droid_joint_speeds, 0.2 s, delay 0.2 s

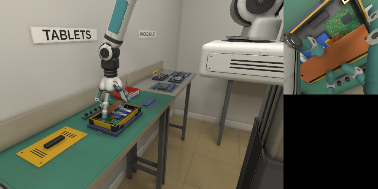R joints -8 50 106 1 23 7, 552 67 73, 0 0 -100, 100 -1 0, 43, tips 0 -32 134, 98 -32 141, 17 23 133, -17 23 133, -98 -32 140. Torso joints 866. Base. Camera 105 640 401, 43 -83 -35, -89 -46 1

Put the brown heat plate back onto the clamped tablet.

[0.04, 0.08, -0.02, 0.00, -0.06, -0.04, 0.82, 0.000, 0.000, 0.000, 0.000, 0.000, 0.000, 0.000, 0.000, 0.000, 0.000, 0.000, 0.000, 0.000, 0.000, 0.000, 0.000, 0.000, 0.000, 0.00]
